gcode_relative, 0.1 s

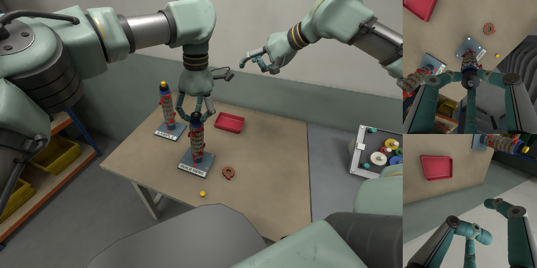R 551 -408 312, 66 24 -71, 67 24 71, 55, tips 0 28 102, 34 19 147, -35 20 147. L 467 -171 236, -2 1 -100, -93 -38 1, 32, tips 0 23 144, 15 -15 144, -25 -10 145. Base. Head -22 45. Camera 101 -36 551, 65 -26 -71, -38 -93 0

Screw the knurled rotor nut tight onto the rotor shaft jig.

T1 G91 G1 X0.0 Y0.0 Z0.0 A0.0 B0.0 C0.0 S55.3
T2 G91 G1 X0.1 Y-0.8 Z0.9 A-0.1 B-0.4 C2.2 S17.1
T2 M100 (thumb) 0.0 -0.5 -1.0
